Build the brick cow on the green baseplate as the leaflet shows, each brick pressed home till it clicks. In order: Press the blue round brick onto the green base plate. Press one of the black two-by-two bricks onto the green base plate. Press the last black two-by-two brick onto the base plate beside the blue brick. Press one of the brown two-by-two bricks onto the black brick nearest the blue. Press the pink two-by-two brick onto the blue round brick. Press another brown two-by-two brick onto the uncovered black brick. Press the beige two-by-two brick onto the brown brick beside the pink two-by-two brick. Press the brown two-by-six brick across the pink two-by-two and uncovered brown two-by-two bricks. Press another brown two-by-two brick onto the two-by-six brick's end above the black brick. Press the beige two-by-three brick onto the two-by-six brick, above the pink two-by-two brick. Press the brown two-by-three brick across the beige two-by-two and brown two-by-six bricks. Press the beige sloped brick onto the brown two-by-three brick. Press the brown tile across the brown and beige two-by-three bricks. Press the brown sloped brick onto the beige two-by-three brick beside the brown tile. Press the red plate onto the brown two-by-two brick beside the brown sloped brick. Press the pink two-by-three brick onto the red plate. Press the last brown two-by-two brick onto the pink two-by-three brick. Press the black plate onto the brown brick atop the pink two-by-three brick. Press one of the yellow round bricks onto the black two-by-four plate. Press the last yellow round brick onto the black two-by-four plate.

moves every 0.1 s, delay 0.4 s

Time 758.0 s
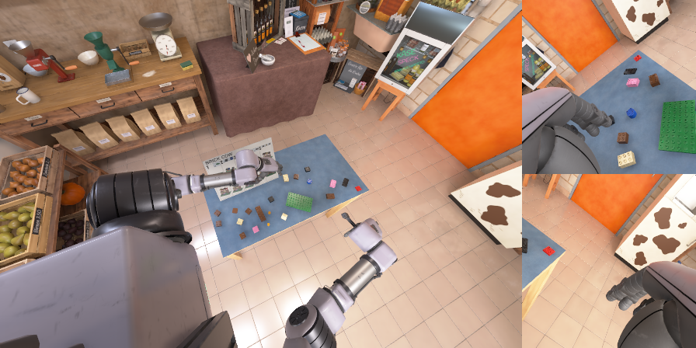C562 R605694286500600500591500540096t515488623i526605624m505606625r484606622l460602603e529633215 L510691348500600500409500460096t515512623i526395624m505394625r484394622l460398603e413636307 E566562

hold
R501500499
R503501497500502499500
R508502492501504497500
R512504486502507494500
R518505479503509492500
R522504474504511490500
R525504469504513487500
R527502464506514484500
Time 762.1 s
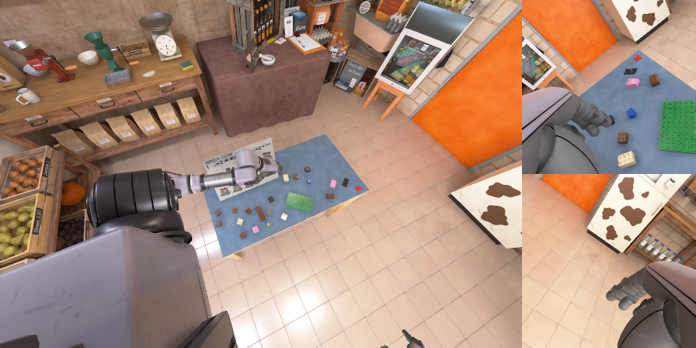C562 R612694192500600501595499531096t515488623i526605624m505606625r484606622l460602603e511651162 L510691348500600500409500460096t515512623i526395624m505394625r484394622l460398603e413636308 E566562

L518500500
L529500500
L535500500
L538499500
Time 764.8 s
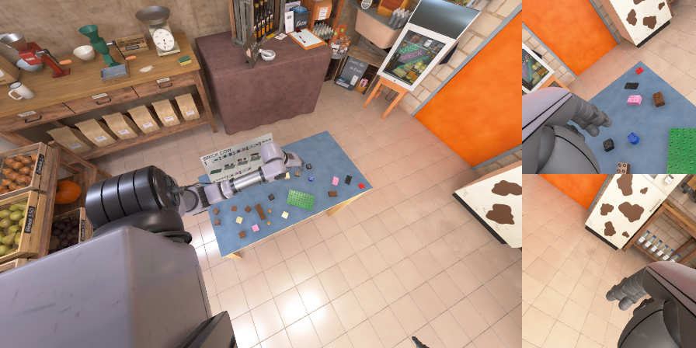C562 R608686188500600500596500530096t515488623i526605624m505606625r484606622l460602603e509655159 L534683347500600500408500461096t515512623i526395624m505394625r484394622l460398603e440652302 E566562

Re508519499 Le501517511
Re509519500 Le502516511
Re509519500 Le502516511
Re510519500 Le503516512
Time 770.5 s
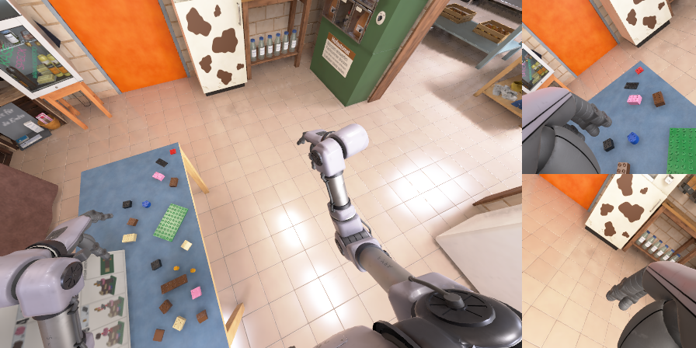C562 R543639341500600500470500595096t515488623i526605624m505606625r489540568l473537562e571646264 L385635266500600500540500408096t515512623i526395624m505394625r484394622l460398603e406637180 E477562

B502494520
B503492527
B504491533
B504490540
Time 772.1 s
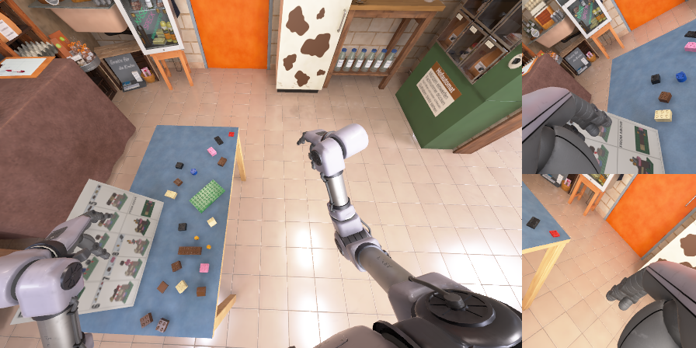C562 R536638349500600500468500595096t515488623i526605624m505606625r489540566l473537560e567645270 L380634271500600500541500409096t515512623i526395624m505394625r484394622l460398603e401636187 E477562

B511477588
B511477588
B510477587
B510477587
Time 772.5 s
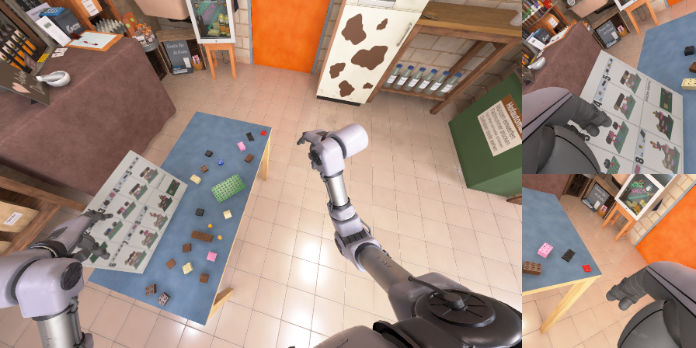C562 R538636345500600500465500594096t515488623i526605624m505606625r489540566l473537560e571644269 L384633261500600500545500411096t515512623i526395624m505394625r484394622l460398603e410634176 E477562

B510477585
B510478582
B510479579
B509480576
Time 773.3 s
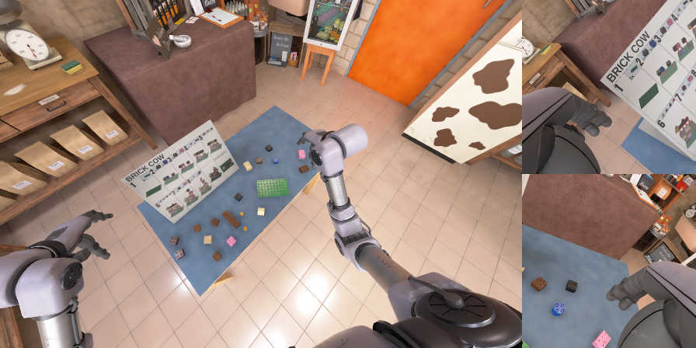C563 R540637345500600500466500594096t515488623i526605624m505606625r489540566l473537560e571645268 L385634264500600500543500410096t515512623i526395624m505394625r484394622l460398603e409635178 E477562

B506486554
B505487548
B504489541
B504491534
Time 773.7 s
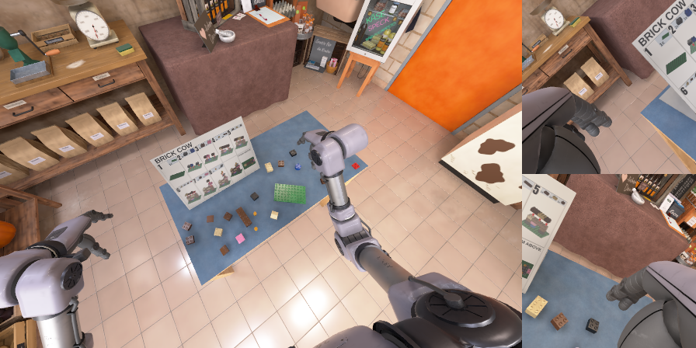C561 R538635348500600500467500594096t515488623i526605624m505606625r489540566l473537560e569642272 L382631268500600500542500409096t515512623i526395624m505394625r484394622l460398603e406633182 E477562

B503493528
B502494521
B502496514
B501498507
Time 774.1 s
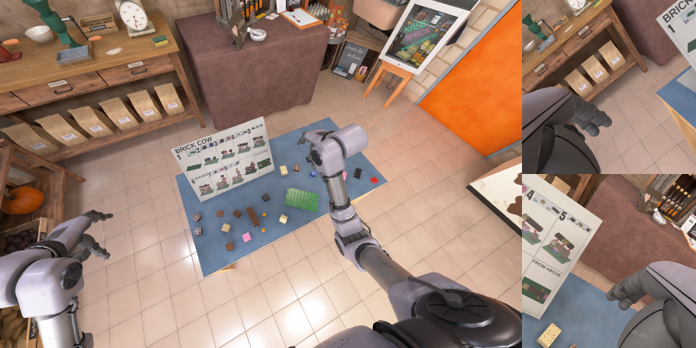C562 R538637345500600500467500594096t515488623i526605624m505606625r489540566l473537560e569645269 L383634265500600500543500410096t515512623i526395624m505394625r484394622l460398603e406635179 E477562

hold
hold
hold
hold
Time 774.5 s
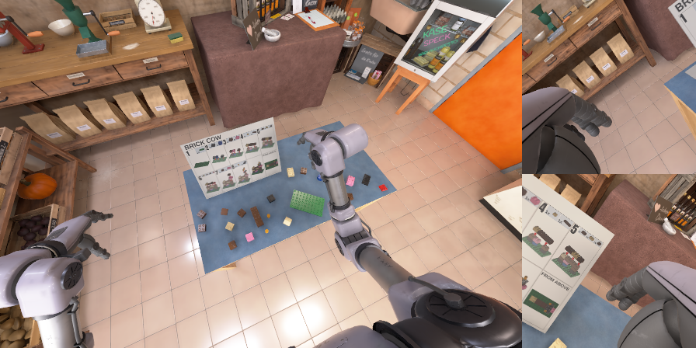C562 R541637345500600500469500595096t515488623i526605624m505606625r489540566l473537560e570644267 L384634267500600500541500409096t515512623i526395624m505394625r484394622l460398603e406635181 E477562

hold
hold
R504507501500502500500t500502501i500498501m500498500
R510516503500505500500t500506501i499495501m500494500
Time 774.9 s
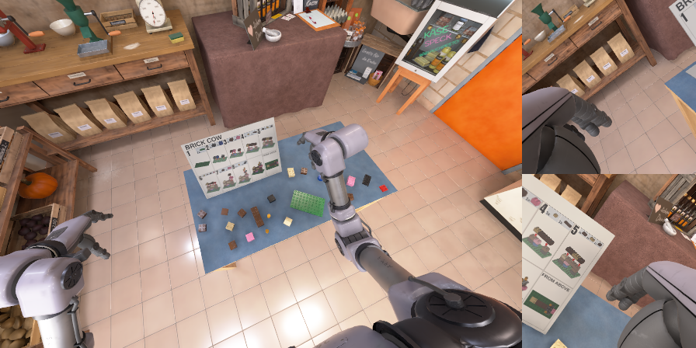C562 R541637344500600500469500595096t515488623i526605624m505606625r489540566l473537560e570644267 L384634267500600500540500409096t515512623i526395624m505394625r484394622l460398603e406635181 E477562

R516527504500510500500t500509501i499491501m500491500
R520534505500515500500t500510501i499490500m500489500
R524540507500520500500t500510500i499490500m500489500
R526543508500524500500t500511500i499490500m500489500
R527545508500528500500t500511500i499490500m500489500
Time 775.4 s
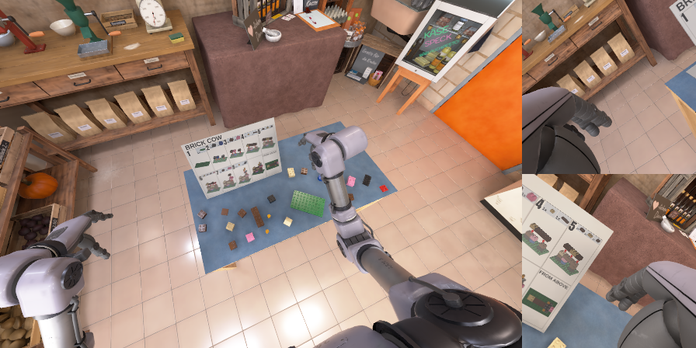C562 R544641345500600500474500596096t515492624i526602625m505603625r489540566l473537560e574646263 L384634267500600500541500409096t515512623i526395624m505394625r484394622l460398603e406635181 E477562

R527546507500530499500t500511500i499489500m500489500
R527546507501530499500t500511500i499489500m500489500
R527546508501530499500t500503500i500499500m500499500
R527546508500529500500t500513498i500494499m500494498r500500498l500501498
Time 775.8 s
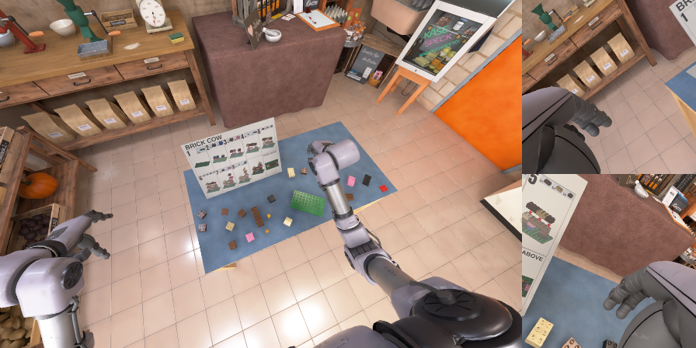C562 R554658348500600500504500600069t515505624i524588626m505589625r489540566l473537560e577648255 L384634267500600500541500409096t515512623i526395624m505394625r484394622l460398603e406635181 E477562

R527545508500526500500t500499500i500498500m500498500r500500499l500501500
R526542508501522499500t500502500i500495500m500495500
R522537507501518499500t500504500i500497500l500500501
R516527505500512500500t501518497i499492499m500493499r500500498l500500498
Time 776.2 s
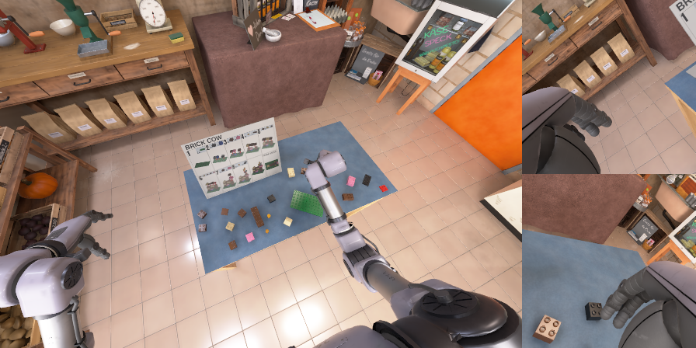C562 R565678351500600500546500589050t515515624i523579626m505580625r489540566l473537560e575649253 L384634267500600500541500409096t515512623i526395624m505394625r484394622l460398603e406635181 E477562

R511518504500507500500t500501500i500499500m500499500r500500501l500499500
R506509502i500502500
Rl500500501
hold
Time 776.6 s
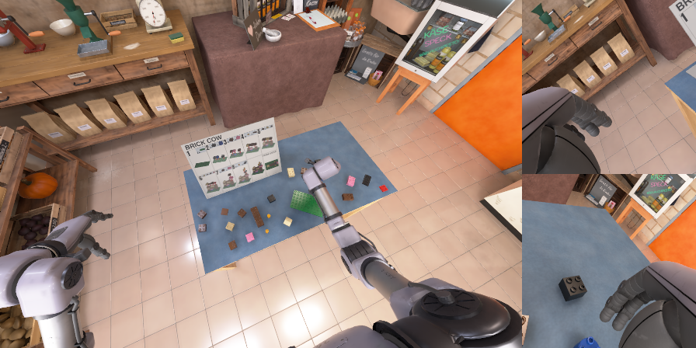C562 R575694354500600500570500572040t515520624i523574625m505575625r489540565l473538560e574648256 L384634267500600500541500409096t515512623i526395624m505394625r484394622l460398603e406635181 E477562

hold
R500507499500512500500
R500514499500522500500
R498516500501519500500
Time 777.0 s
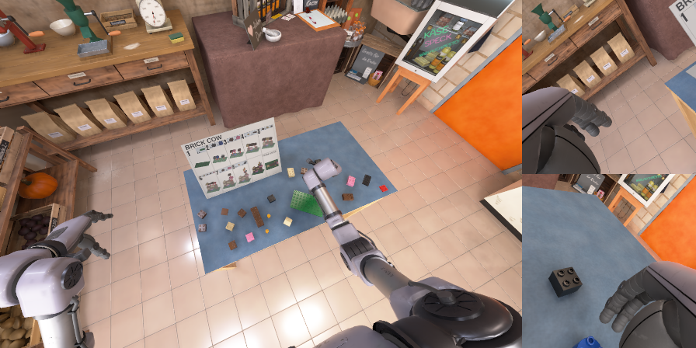C562 R577698355500600500572500569040t515520624i523575625m505574625r489540566l473537559e574648257 L384634267500600500541500409096t515512623i526395624m505394625r484394622l460398603e406635181 E477562

R499514500500509499500
R501510499500503499500
R500506500
hold
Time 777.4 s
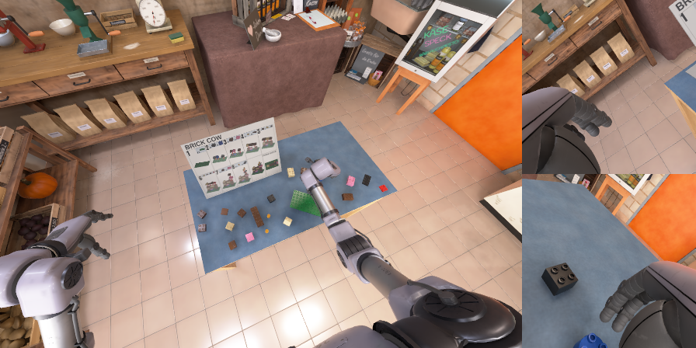C562 R577701355500600500584500554040t515519624i523575625m505574625r489540566l473538559e569647261 L384633267500600500541500409096t515512623i526395624m505394625r484394622l460398603e406635181 E477562

hold
hold
Rt500502500i500499500m500499500
Rt500505500i500496500m500496500
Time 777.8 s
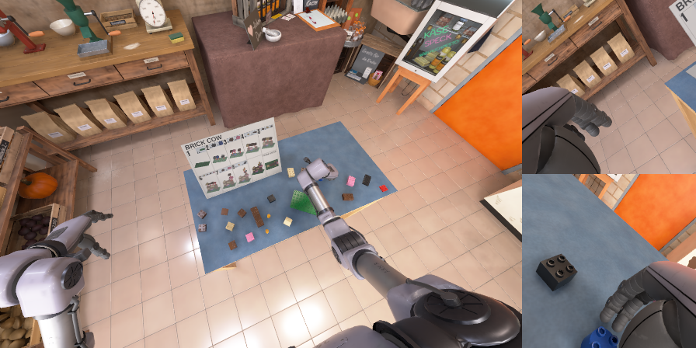C562 R577705355500600500587499550040t515519624i523575625m505574625r489540566l473538559e567647261 L384634267500600500541500409096t515512623i526395624m505394625r484394622l460398603e406635181 E477562

hold
Rt500504500i500496500m500496500
Rt500504500i500496500m500496500
Ri500496500m500496500
Rt500503500i500496500m500496500
Rt500499500i500498500m500501500
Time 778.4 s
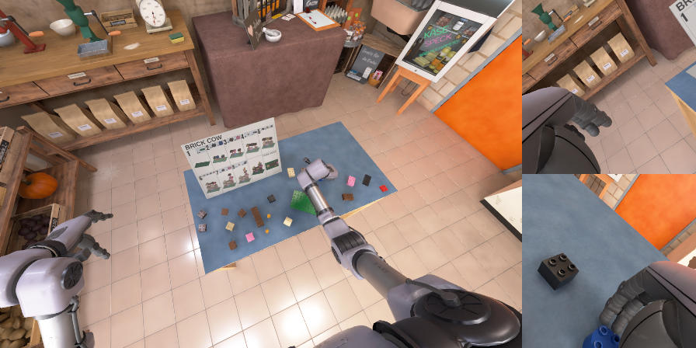C562 R577705355500600500587499550033t515524624i523571625m505571625r489540566l473538559e567647261 L384634267500600500541500409096t515512623i526395624m505394625r484394622l460398603e406635181 E477562

Rt501512497i500495499m500495498r500500499l500500499
Rt502525492i499490497m500490496r500500497l500500497
R500499500t503534487i499485495m500484494
R499493498t503531488i499484495r500500497
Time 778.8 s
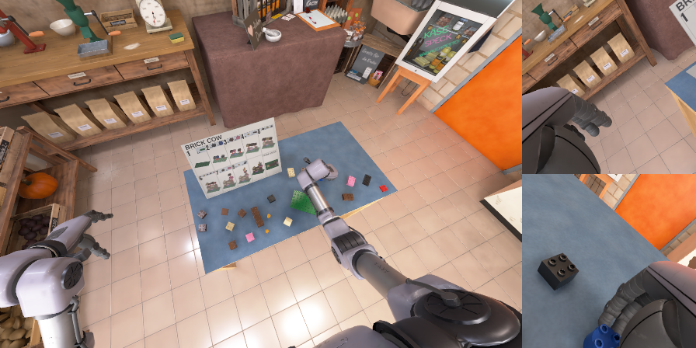C562 R577705355500600500587499550028t515525625i522568625m505567625r489540566l473538559e567647261 L384634267500600500541500409096t515512623i526395624m505394625r484394622l460398603e406635181 E477562

R496485494500499500500t504531488i499483495m500483494r500500497l500500498
R488482484500494500500l500500498
R479484473500487500500r500500497l500500498
R473490464499478500500m500484493r500500497l500501498
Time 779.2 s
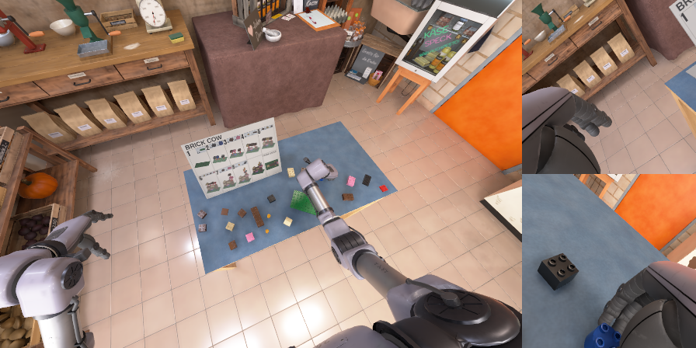C562 R577704355500600500587499550024t514529624i522567625m505567625r489540563l473538557e568647261 L384634267500600500541500409096t515512623i526395624m505394625r484394622l460398603e406635181 E477562

R469494460499470500500
R468498459500466501500r500501497l500501498
R469500460500466501500
R472502463500471500500
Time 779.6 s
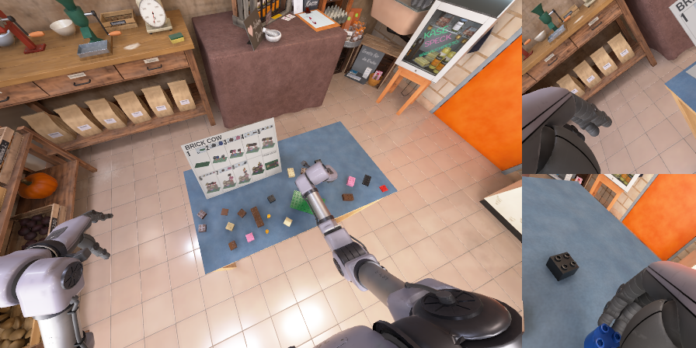C562 R569698345501600500576499565024t515528624i522567625m505567625r489540560l473538554e569652248 L384634267500600500541500409096t515512623i526395624m505394625r484394622l460398603e406635181 E477562

R475506469500479500500r500501499l500501498
R482510478500488501500
R489512487
R496509494
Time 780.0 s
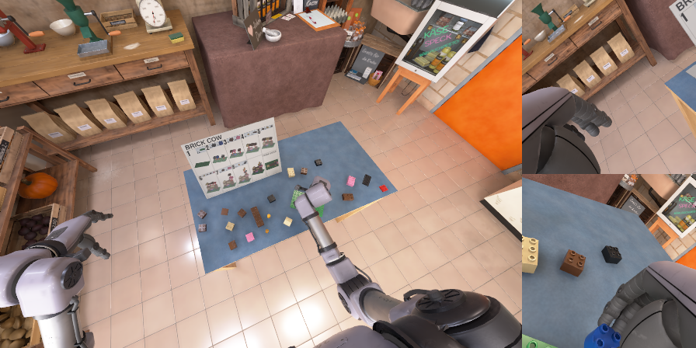C562 R557697328501600500540500592024t515528624i522567625m505566625r488541557l473539552e569654227 L384634267500600500541500409096t515512623i526395624m505394625r484394622l460398603e406635182 E477562

hold
hold
hold
R499502499
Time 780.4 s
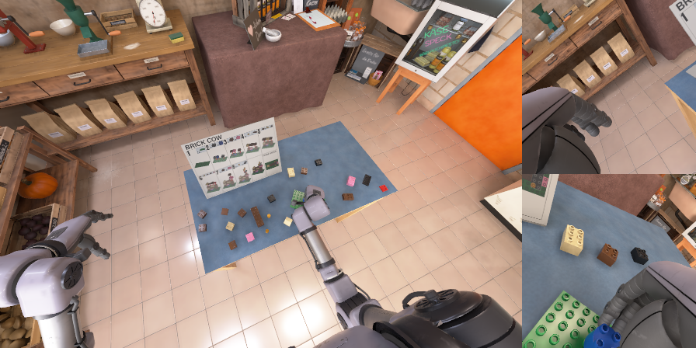C562 R552701321500600500530500595024t515528624i522567625m505566625r488542556l472540551e566654219 L384634267500600500541500409096t515512623i526395624m505394625r484394622l460398603e406635182 E477562

R499504498
R499505498
R500504500
R499502500
R498501500
R500501499
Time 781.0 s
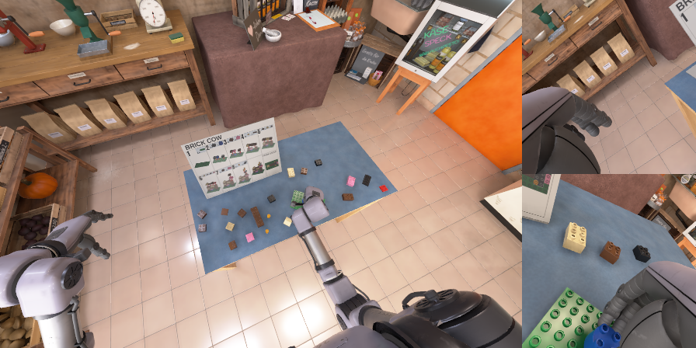C562 R552702321500600500530500595024t515528624i522567625m505566625r488542556l472540551e566654218 L384634267500600500541500409096t515512623i526395624m505394625r484394622l460398603e406635181 E477562

R502501498
R502501499
R501501501
R499501502
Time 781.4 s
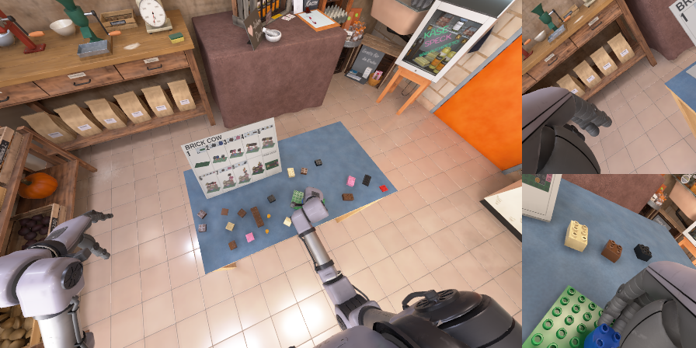C562 R551703321500600500530500595024t515528624i522567625m505566625r488542556l472540551e565654218 L384634267500600500541500409096t515512623i526395624m505394625r484394622l460398603e406635181 E477562

R498502500
R499503499
R500505499
R500506498t505532487r500501499l500501500
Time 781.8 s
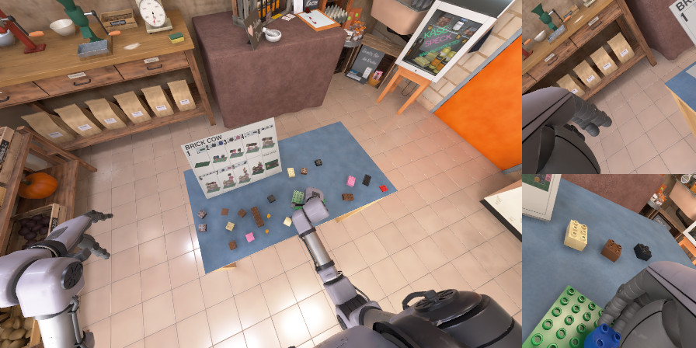C562 R552703321500600500530500595024t515528624i522566625m505566625r488542556l472540551e566654218 L384634267500600500541500409096t515512623i526395624m505394625r484394622l460398603e406635181 E477562

R500507498
hold
hold
hold
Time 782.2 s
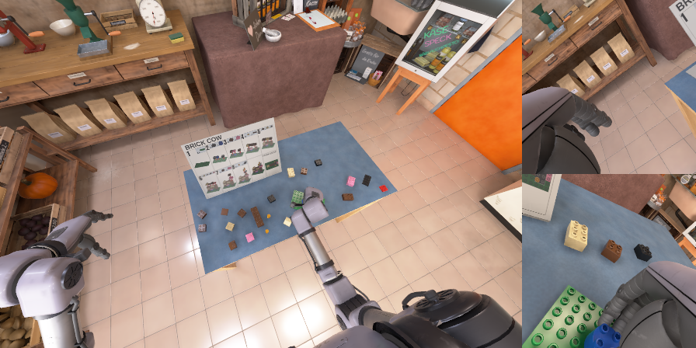C562 R552703321500600501530499595024t515528624i522566625m505566625r488542556l472540551e566654218 L384634267500600500541500409096t515512623i526395624m505394625r484394622l460398603e406635181 E477562

R500506498
R500507498
R500507498
hold
